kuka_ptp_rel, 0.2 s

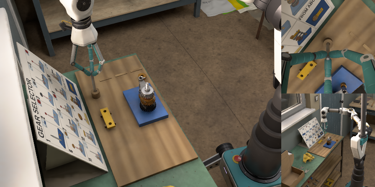R joints 111 33 -107 62 -75 90 8, 681 -201 135, 0 0 -100, -95 -32 0, 4, tips 0 -9 197, 6 4 198, -8 4 198. Torso joints 292. Base. Camera 675 654 911, -13 -67 -73, -97 23 -4

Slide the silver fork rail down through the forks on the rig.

PTP_REL {A1 0.94, A2 -0.18, A3 0.36, A4 -0.47, A5 0.30, A6 1.25, A7 -0.20}
GRIP(23.0)
